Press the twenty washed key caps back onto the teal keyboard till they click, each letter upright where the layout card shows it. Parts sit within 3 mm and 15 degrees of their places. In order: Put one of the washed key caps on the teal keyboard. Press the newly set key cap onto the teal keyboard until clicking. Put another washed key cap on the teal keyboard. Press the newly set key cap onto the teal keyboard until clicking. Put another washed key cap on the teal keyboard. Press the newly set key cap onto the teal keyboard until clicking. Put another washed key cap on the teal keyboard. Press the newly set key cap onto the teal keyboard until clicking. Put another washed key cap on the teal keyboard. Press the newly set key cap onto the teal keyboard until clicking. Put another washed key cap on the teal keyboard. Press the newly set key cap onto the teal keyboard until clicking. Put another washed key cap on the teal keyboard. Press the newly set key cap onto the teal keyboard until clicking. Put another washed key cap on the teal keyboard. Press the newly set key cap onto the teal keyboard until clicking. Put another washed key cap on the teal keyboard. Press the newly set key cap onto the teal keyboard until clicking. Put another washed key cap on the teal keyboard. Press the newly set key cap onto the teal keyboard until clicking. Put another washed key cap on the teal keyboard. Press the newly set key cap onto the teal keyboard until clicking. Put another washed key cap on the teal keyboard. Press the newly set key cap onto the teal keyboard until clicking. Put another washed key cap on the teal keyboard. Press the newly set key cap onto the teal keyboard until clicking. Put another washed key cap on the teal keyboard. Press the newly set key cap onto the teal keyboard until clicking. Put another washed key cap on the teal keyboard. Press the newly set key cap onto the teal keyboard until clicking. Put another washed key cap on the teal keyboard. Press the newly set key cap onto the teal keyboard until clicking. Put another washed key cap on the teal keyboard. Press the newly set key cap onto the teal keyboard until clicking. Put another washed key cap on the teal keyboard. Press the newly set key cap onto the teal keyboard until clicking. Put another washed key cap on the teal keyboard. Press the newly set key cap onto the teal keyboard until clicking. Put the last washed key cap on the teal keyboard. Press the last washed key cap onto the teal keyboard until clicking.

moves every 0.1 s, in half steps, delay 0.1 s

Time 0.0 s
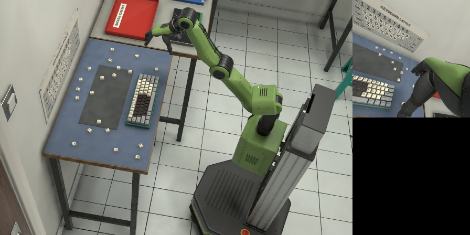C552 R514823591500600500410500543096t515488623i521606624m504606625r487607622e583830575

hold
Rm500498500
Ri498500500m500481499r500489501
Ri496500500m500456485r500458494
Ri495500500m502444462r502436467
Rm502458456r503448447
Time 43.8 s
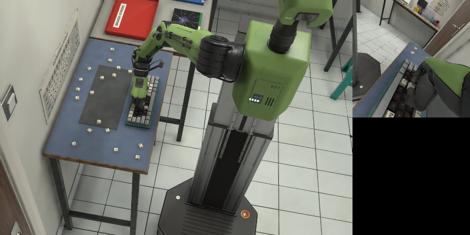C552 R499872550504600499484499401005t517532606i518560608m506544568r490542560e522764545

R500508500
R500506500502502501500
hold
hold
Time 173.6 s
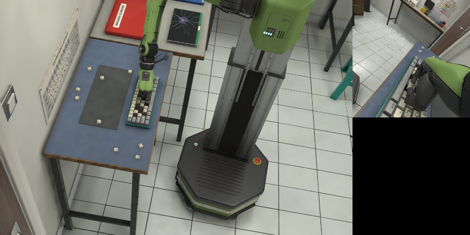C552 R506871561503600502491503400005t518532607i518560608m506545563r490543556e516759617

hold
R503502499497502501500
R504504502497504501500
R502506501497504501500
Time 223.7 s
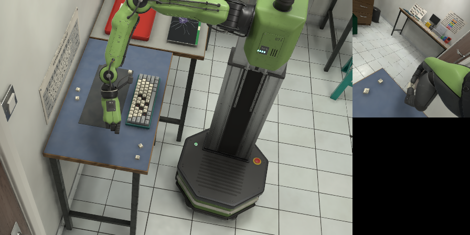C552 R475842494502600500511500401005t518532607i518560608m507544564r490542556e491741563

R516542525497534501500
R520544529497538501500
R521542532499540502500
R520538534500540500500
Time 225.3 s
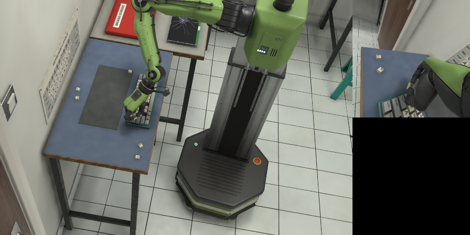C552 R493864528499600498416497446005t518532607i518560608m507544564r490542556e499768597

R523508554500538500500
R523508554502538501500
R524508552502538501500
R527508551500538500500
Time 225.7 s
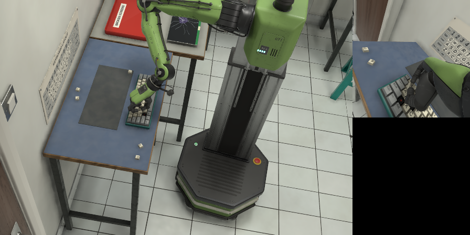C552 R497866537498600498405498468005t518532607i518560608m507544564r490542556e503774603

R525510550501538498500
R522514546501540498500
R519516540500538500500
R515516531503530499500
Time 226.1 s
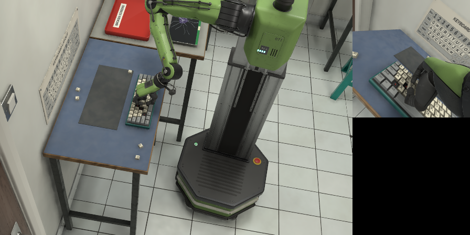C552 R503868549498600499400498500005t518532607i518560608m507544564r490542556e514785613

R509516521503520499500
R504510509500510500500
R501504503500504500500
hold
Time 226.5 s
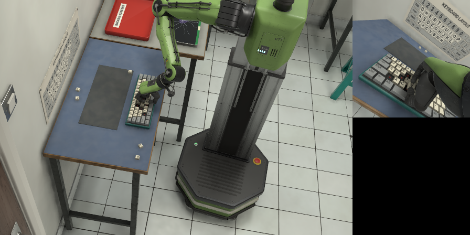C552 R504871553499600500401499512005t518532607i518560608m507544564r490542556e518789615

hold
R501502498
R501506498498502499500
R501508498498504499500
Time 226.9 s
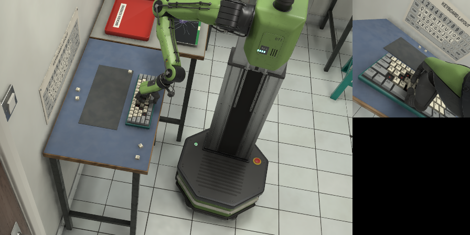C552 R504871553499600500401499513005t518532607i518560608m507544564r490542556e519790615

R501506498
R500504500500502500500
R500504500
hold
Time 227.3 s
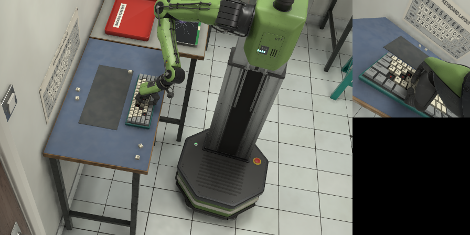C552 R504873552499600499401500515005t518532607i518560608m507544564r490542556e520792615

hold
R500500500500500500500
hold
Rt500502499i501495498m500501499r500501500
Rt500501499i500498499m500500499
Rt500499500i500501500m500499500r500499500
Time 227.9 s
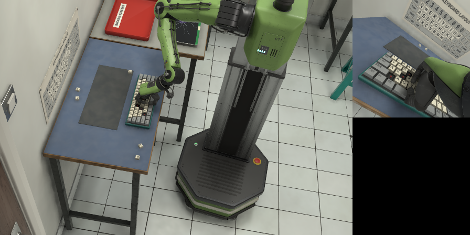C552 R504873552500600499401500515005t518532607i519560608m507545563r490543556e521792615

Rt500498500i500503500m500499501r500499500
Rt500496501i500504500
Rt500497500i499505500m500500502r500500502
Rt500499500i499503500m500500506r500499505
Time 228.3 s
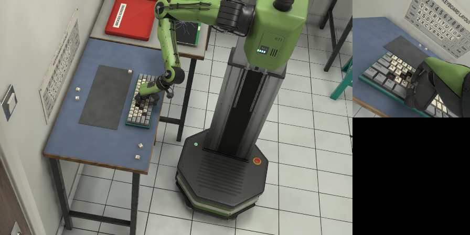C552 R504873552500600499401500515009t518529607i518563608m507544564r490542556e521792615

Rr500499507
Ri500500499m500500506
R500496500m499500505r500499505
R504492500
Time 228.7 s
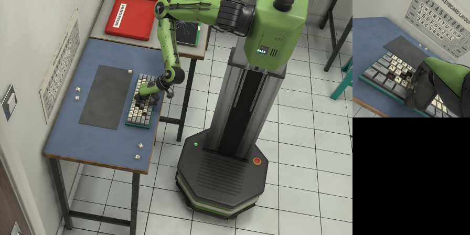C552 R504873552500600499401500515010t518529607i518565608m507544571r490541563e521792615

R521492500501502498500m500500503
R532496499503502495500r500500501
R525502500503502495500m500500501
R512508500
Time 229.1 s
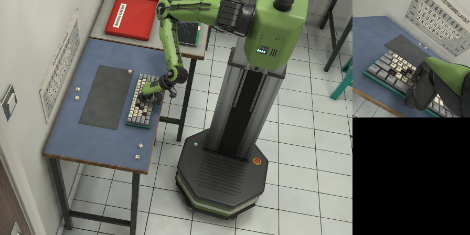C552 R509872552502600500401502516010t518529607i518565608m506543574r490540565e522793616

R501510498503500499500
R500510500503500499500
R500510500501500498500
R500510500
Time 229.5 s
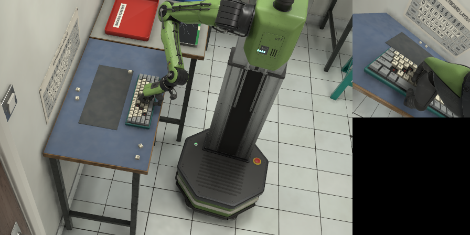C552 R509873552503600502401502517010t518529607i518565606m506543574r490540566e525796616

R500510500i500500502
R500508500501500498500
Ri499499503
hold
R502506501i499500503
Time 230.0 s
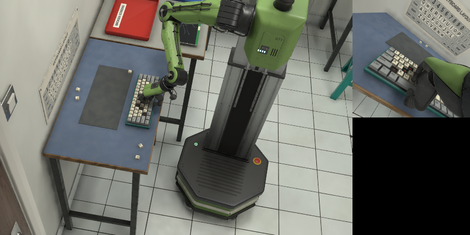C552 R509874552503600502401502517010t518529607i518564606m506543574r490540566e525797616

R502490501499500502500i499500503
R499472497500498504500t499495500i499505503
R496468470500488504500t499493499i499508500
R493478442499478502500t499494500i499506499
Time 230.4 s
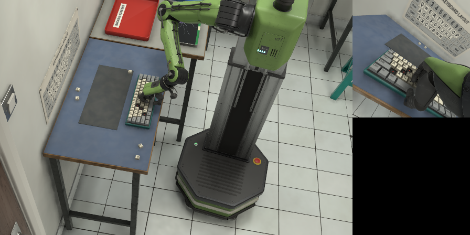C552 R509870552500600502401500515013t517527607i517567610m506543574r490540566e522794615

R486490417500468500500i500503498
R483498406500464500500
R481502401498462499500
R483504402497462501500
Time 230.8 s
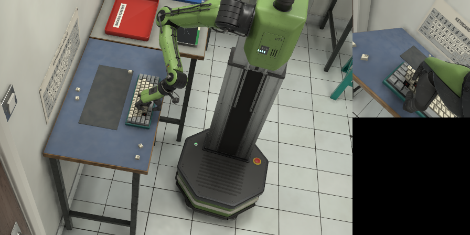C552 R506868534500600502400500492020t517523607i517571608m506543574r490540566e524804607

R483508402497462501500
R482514404499462502500
R483522406499462502500
R485530412498464504500
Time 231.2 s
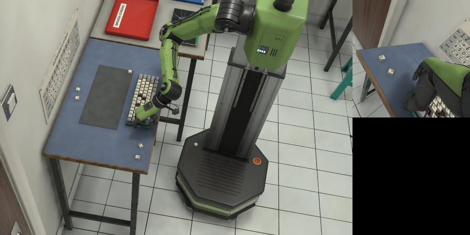C552 R502870516499600501405500468020t517523607i517572608m506543574r490540566e528813598

R489530432496472503500
R492526457499480502500
R496514482499490502500
hold
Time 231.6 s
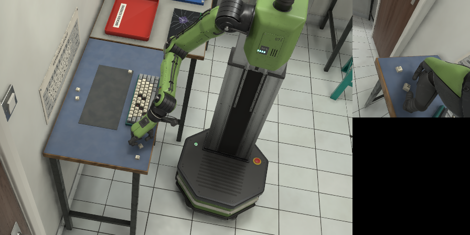C552 R500876501498600501414498449020t517523607i517572608m506543574r490540566e533821587

R499500502
hold
R500502500500500500500t500504500i500496500
R500506500t501505500i501495500
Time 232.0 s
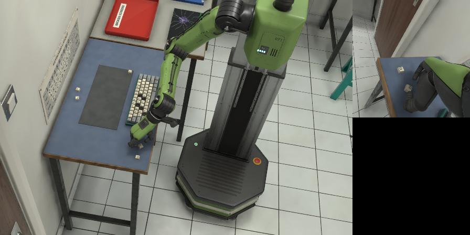C552 R500877501498600500415498448019t517523607i517571608m506543574r490540566e533822587

R500510500501500498500i501495500
R500514500
R500516500503500499500t500501500
R500512500t499498499i500498499
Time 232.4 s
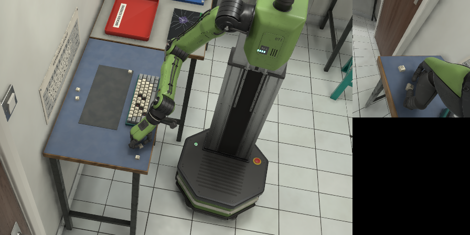C552 R500880501499600501415499448012t518528607i518566608m506543574r490540566e534822586

R500506500t499501498i500495498m500500497r500501498
R502504501500500500500t500500499i500499500m501500500r500500501
Rt500503500i500498500m500500499r500500499
Rt500500501i499502501m500500502r500500501
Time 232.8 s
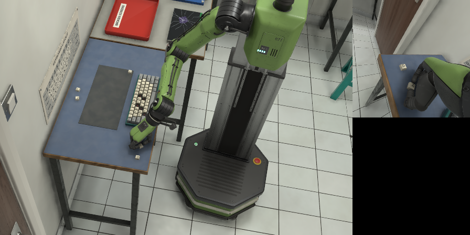C552 R500881501499600501415500448011t517528605i518564607m507543573r490540565e535823586

Rt500503501i500497501
Rt500504501i500496501
hold
Rt501504500i501495500
Ri501494500
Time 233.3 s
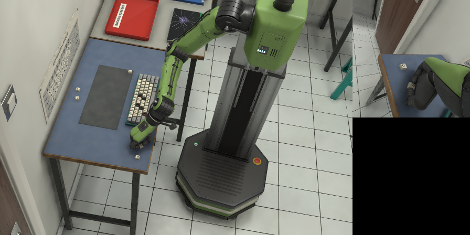C552 R500881501499600501415500448005t517532607i518560608m506543574r490541566e535823586

Rt500499499i500498499
Rt500501498i500497497m500500499r500500499
Rt500504497i501496496m500500497r500500497
hold
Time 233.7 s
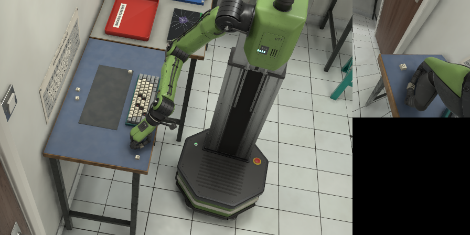C552 R500881501499600501415500448005t518531607i518559608m506543574r490541565e535823586

Rt500505498i501494498m500500497r500500497
Rm500500497r500500497
Rm500500497
Ri501494497m500500497r500500497
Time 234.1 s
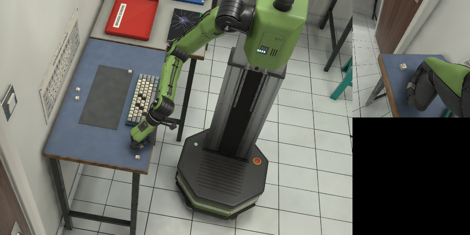C552 R500881501499600501415500448004t518532607i518560609m506543570r490541562e535823586

R500498500
R500490500m500500497r500501497e500490500
R500474500e500474500
R500458500m500500497r500501498e500460500
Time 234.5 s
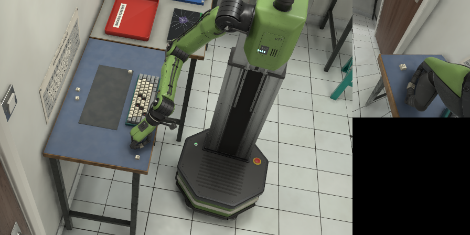C552 R500879501499600501415500448004t518532607i518560609m506543566r490541558e535821586

R500448500e497454501
R500448500m500501498r499501499e497454501
R500454500e500456500
R500468500e504460497
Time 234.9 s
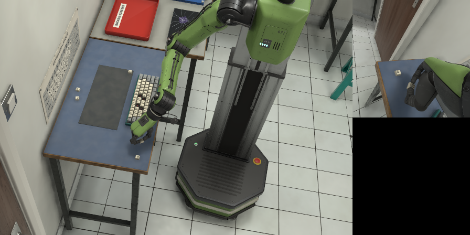C552 R500870501498600501415499448005t518532607i518560609m506544564r490542556e534813586

R500484500e504476497
hold
hold
hold
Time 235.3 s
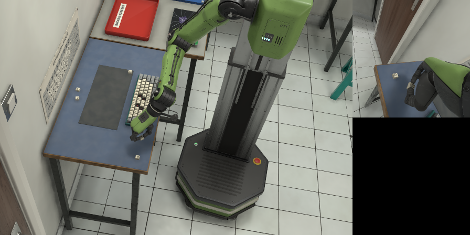C552 R500866501499600502415500448005t518532607i518560609m506544563r489543556e535808586

hold
R502502513499494502500
R502504529498490504500
R501504544497484505500
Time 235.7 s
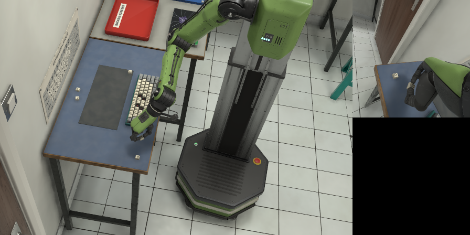C552 R500866502498600501416499446005t518532607i518560609m506544563r489543556e534806590

R500504550496480507500
R501504553497478505500
R500504550496478503500
R500502546497478501500
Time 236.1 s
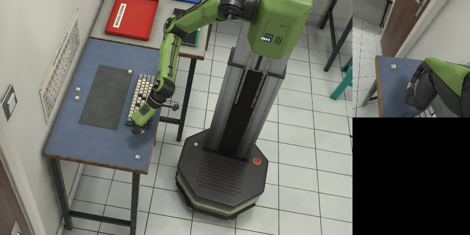C552 R500867511494600499423495436005t518532607i518560609m506544563r489543556e530799599

R498502545499480502500
R497502544500478500500
R494500545501478498500
R493500546502476496500
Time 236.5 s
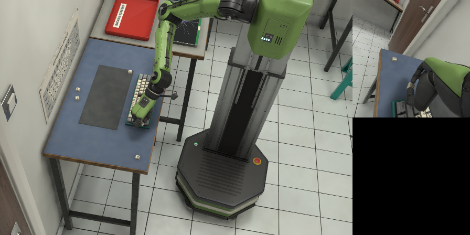C552 R499867522494600496436493423005t518532607i518560609m506544563r489543556e521784609

R490500547503474495500
R489500549506470494500
R486498550507468492500
R485498549508466490500
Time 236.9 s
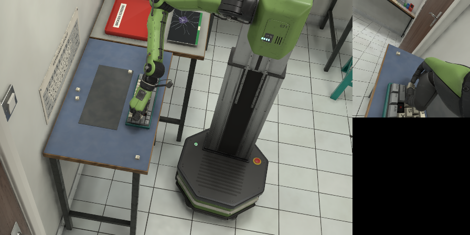C552 R497867532498600498453497412005t518532607i518560609m506544563r489543556e511769609

R485500549508466490500
R487504552508466490500
R490508556506468494500
R495514550501476498500
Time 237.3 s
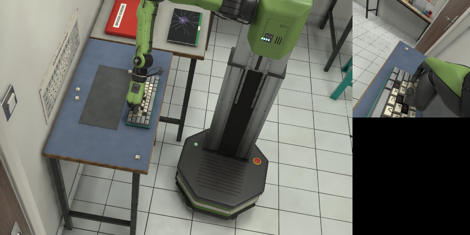C552 R494868543504600504476505403005t518532607i518560609m506544563r489543556e504758606

R501518539496484503500
R504512523
R501504507499498502500
hold
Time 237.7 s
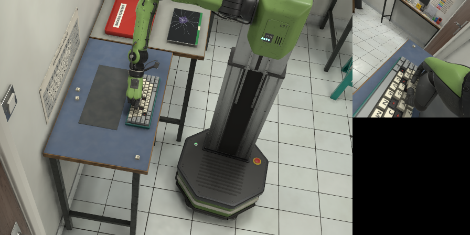C552 R494871550503600503486503401005t518532607i518560609m506544563r489543556e507760608

hold
R502504501499500502500
R504506502498502504500
R502508501498502504500
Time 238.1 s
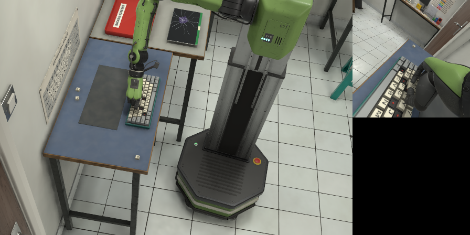C552 R494871550502600502486503401005t518532607i518560609m506544563r489543556e508762609

R501508498496500503500
R500506500496500503500
R500506500
hold
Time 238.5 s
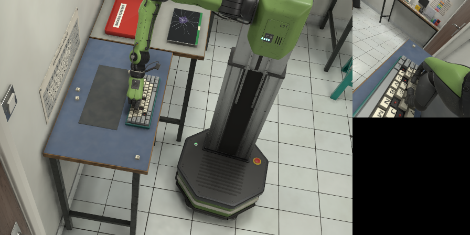C552 R494873550501600500486500401005t518532607i518560609m506544563r489543556e510764611

hold
hold
R500500500500500500500t500502499i501497498
Rt499500500i500499500
Rt500498500i500502500
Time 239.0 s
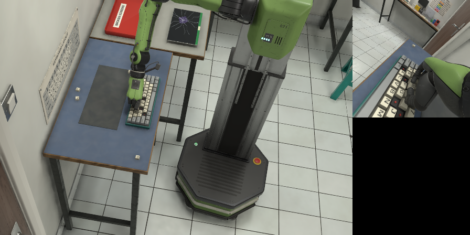C552 R494873550500600500485500401005t518532607i518560609m506544563r489543556e510764611

Rt500497500i499503500
Rt500496501i499504500
Rt500499500i499504500m500499504r500499503
Ri500503499m500500506r501498506
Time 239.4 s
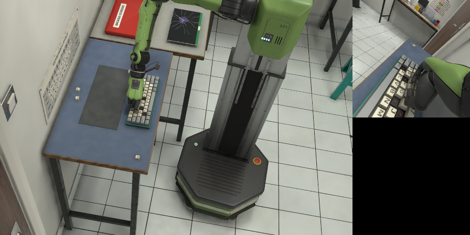C552 R494873550500600500485500401009t517529607i518562609m506544563r489543556e510764611

Rt500501499i500501499m500500506r501498507
R501498498m500500506r500499506
R501494498503500499500m500500505r500500504
R500492509503496495500
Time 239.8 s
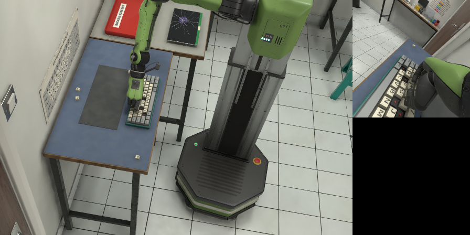C552 R494873550500600500485500401010t517529607i518565608m506544570r490540563e510764611

R498496529501494489500m500500502
R499500531500494491500r500500501
R501504519499498497500
R502506505500502504500
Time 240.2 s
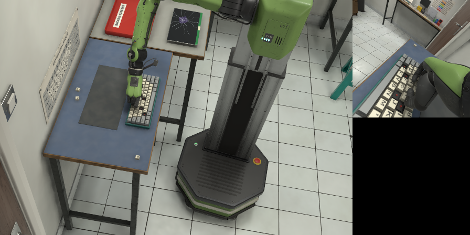C552 R494872554505600501489502401010t517529606i518565608m506543574r490541566e509761610

R503508499500504504500
R503508499500504504500
R502508501500502504500
R501508503
